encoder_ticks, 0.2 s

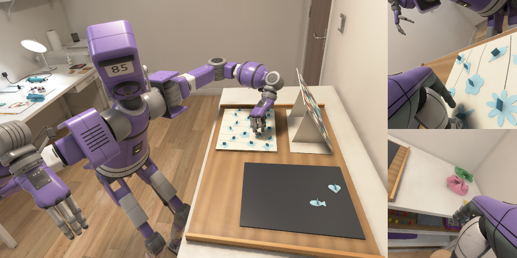R joints -32 77 113 132 101 -98 31, 316 -367 1117, 0 0 -100, 100 0 0, 96, tips 15 -12 123, 21 106 124, 4 106 125, -13 107 122. L joints 128 93 -100 94 135 -85 -109, 385 400 927, 21 -16 -96, 22 97 -11, 11, tips 14 -28 124, 15 -64 125, 6 -43 70, -10 -41 62. Torso joints 365. Camera 850 -427 1587, -61 57 -55, 74 66 -13
1685,2925,3336,3554,3195,929,2397,96,15,-12,123,21,106,124,4,106,125,-13,107,122,3506,3101,907,3113,3580,1084,807,11,14,-28,124,15,-64,125,6,-43,70,-10,-41,62,365

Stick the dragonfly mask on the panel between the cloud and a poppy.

1685,2925,3336,3554,3195,929,2397,96,15,-12,123,21,106,124,4,106,125,-13,107,122,3524,3108,946,3116,3579,1045,856,27,15,-18,124,15,-75,125,6,-44,72,-10,-40,65,365
